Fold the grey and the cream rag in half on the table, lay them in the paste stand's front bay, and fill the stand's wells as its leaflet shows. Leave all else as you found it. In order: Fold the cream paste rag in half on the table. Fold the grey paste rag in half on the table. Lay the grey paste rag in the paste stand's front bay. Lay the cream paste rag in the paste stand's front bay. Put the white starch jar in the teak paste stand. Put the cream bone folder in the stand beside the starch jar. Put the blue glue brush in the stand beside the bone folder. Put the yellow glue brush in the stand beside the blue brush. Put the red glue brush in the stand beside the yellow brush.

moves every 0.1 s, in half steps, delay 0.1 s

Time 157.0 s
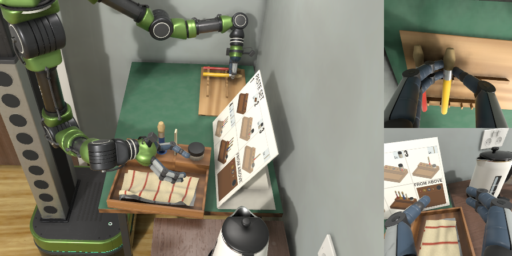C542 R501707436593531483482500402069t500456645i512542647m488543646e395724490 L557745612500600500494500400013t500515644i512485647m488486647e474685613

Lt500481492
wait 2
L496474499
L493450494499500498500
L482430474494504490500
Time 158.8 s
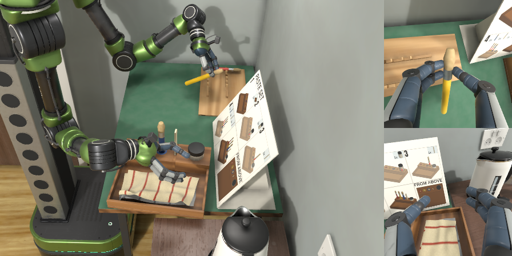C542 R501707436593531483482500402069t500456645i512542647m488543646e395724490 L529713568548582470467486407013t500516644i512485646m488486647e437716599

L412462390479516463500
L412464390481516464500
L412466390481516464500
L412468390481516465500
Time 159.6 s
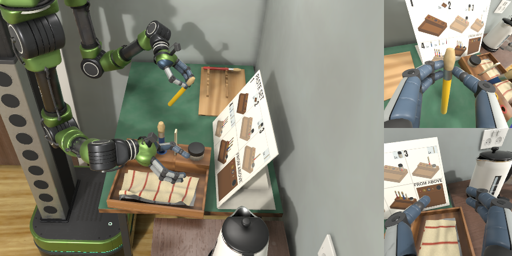C542 R501707436593531483482500402069t500456645i512542647m488543646e395724490 L503702533567552447446485417013t500516644i512485647m488486647e406724595

L412480390481516464500
L413484388481518464500
L413488388481518464500
L413494386483518464500
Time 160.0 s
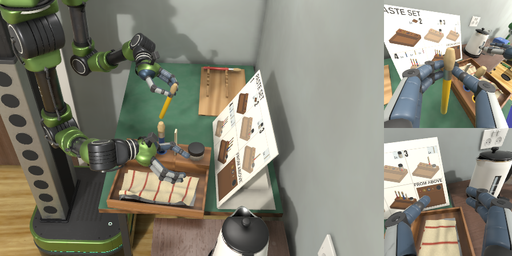C542 R501707436593531483482500402069t500456645i512542647m488543646e395724490 L488698513571529435435490425013t500516644i512485647m488486647e395724599

L414498384483516466500
L417506388484516467500
L424512394484514468500
L444524420488510476500t500482492m500518492
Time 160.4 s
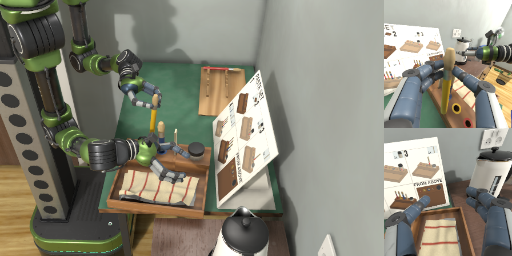C542 R501707436593532483482500402069t500456645i512542647m488543646e395724490 L474697494568510428428497431013t500516644i512485647m488486647e392723604

L464534450
L482530476496504493500
hold
hold
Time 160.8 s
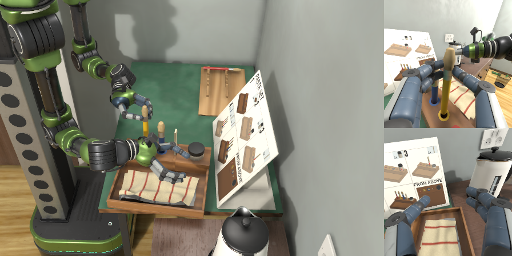C542 R501707436593532483482500402069t500456645i512542647m488543646e395724490 L469702485566501425425500434013t500516644i512486646m488486647e393723605

hold
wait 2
L498502501
L499506504
L498510506498500499500
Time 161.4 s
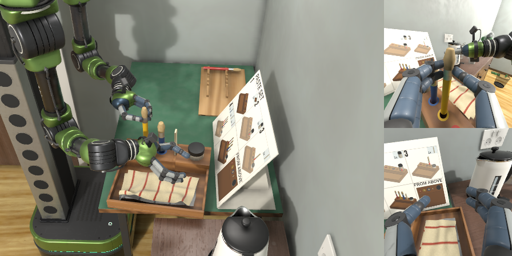C542 R501707436593531483482500402069t500456645i512542647m488543646e395724490 L468702485566500425425500434013t500516644i512486647m488486647e393723605

L499512504
L497514503
L498514501
L498514501
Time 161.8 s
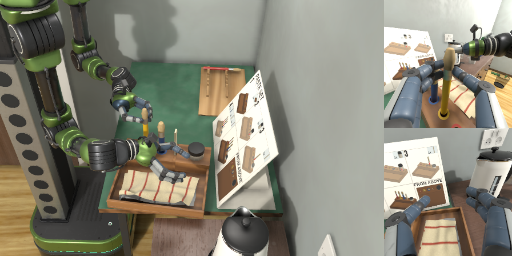C542 R501707436593531483482500402069t500456645i512542647m488543646e395724490 L468704485566500425425500434013t500516644i512486647m488486647e393723605

L498514501
hold
hold
hold
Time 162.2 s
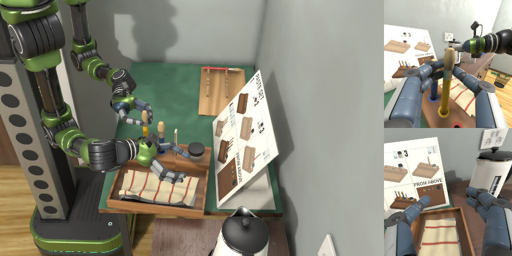C542 R501707436593531483482500402069t500456645i512542647m488543646e395724490 L468707485566500425425500434013t500516644i512486646m488486647e392723606

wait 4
L499500504
hold
hold
hold
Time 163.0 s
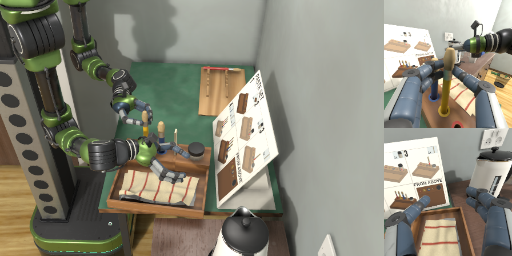C542 R501707436593531483482500402069t500456645i512542647m488543646e395724490 L468707486566500425425500434013t500516644i512486647m488486647e392723606

L498518501
L498538501
L498552501
L498552499t500487495i500514494m500514494
L498536499t500495498i500505498m500505498
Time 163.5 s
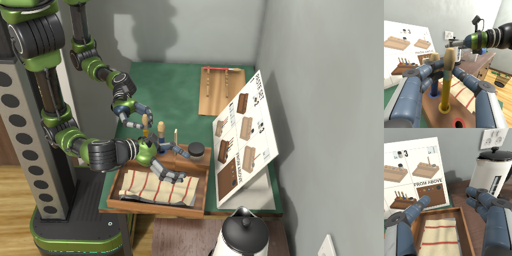C542 R501707436593532483482500402069t500456645i512542647m488543646e395724490 L468712486566500425425499434013t500516644i512486647m488486647e392723606

L498520501t500501500i500499500m500499500
L498508501t500502500i500498500m500498500
Lt500503500i500497500m500497500
Lt500504500i500496500m500496500
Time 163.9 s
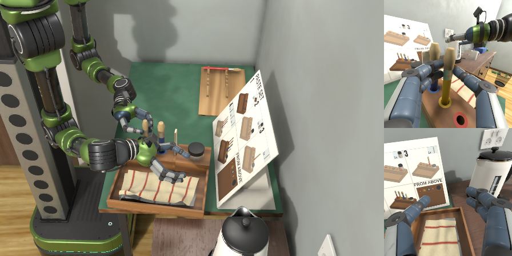C542 R501707436593531483482500402069t500456645i512542647m488543646e395724490 L468716486566499425425499434017t500518645i512484647m488484647e391723607

Lt500510500i500490500m500490500
Lt500507501i500492500
Li500494500
hold
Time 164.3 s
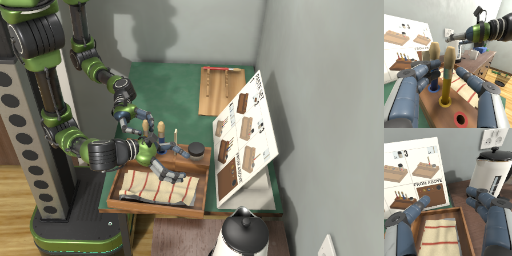C542 R501707436593531483482500402069t500456645i512542647m488543646e395724490 L468717486566500425425500434028t500524645i512478647m488478647e391723607

hold
hold
hold
L483494518
